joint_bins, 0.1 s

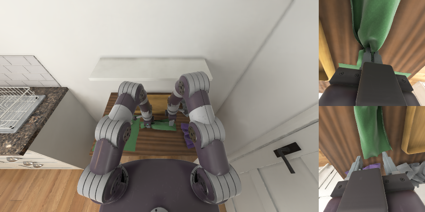R joints -15 57 -9 110 0 21 -76, 460 -84 96, 1 0 -100, 100 1 1, 60. L joints -15 59 10 94 0 17 -75, 457 84 23, -1 0 -100, -100 0 1, 11. Torso joints 807. Base. Head 0 52. Camera 18 0 836, 61 0 -79, 0 -100 0

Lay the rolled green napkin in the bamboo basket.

130 131 130 128 128 124 126 217 128 128 128 128 128 128 128 23 128 128 128 128 128 128
